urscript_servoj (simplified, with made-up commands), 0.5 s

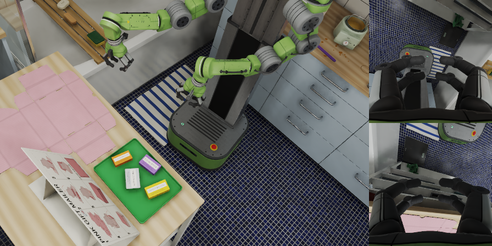R joints 28 -7 63 47 134 137 0, 468 -373 896, -3 13 -99, -20 97 14, 32, tips 18 -24 131, 18 23 130, -18 23 130, -18 -23 130. L joints -31 -30 73 63 143 124 -90, 398 -22 896, 3 -14 -99, 19 -97 14, 25, tips 18 23 129, 18 -18 128, -18 -18 128, -18 18 128. Torso joints 758. Base. Camera 1245 359 2157, -49 -21 -84, -60 79 15
right: servoj([0.4875, -0.1247, 1.1034, 0.8141, 2.3439, 2.3986, 0.0036])
right: rq_move(191)
right: set_thumb([0.018, -0.024, 0.131])
right: set_index([0.018, 0.023, 0.130])
right: set_middle([-0.018, 0.023, 0.130])
right: set_ring([-0.018, -0.023, 0.130])
left: servoj([-0.5399, -0.5242, 1.2660, 1.0981, 2.4885, 2.1652, -1.5694])
left: rq_move(204)
left: set_thumb([0.018, 0.023, 0.129])
left: set_index([0.018, -0.018, 0.128])
left: set_middle([-0.018, -0.018, 0.128])
left: set_ring([-0.018, 0.018, 0.128])
set_torso([0.758])
set_base([0.000, 0.000, 0.0000])

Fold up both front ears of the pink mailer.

right: servoj([0.4845, -0.1144, 1.0955, 0.8082, 2.3451, 2.3951, 0.0085])
right: set_thumb([0.018, -0.023, 0.131])
right: set_index([0.018, 0.024, 0.130])
right: set_middle([-0.018, 0.024, 0.130])
right: set_ring([-0.018, -0.024, 0.130])
left: servoj([-0.5353, -0.5129, 1.2604, 1.0880, 2.4921, 2.1625, -1.5719])
left: rq_move(192)
left: set_thumb([0.018, 0.023, 0.131])
left: set_index([0.018, -0.023, 0.131])
left: set_middle([-0.018, -0.023, 0.131])
left: set_ring([-0.018, 0.024, 0.131])
set_base([0.007, 0.001, -0.0070])
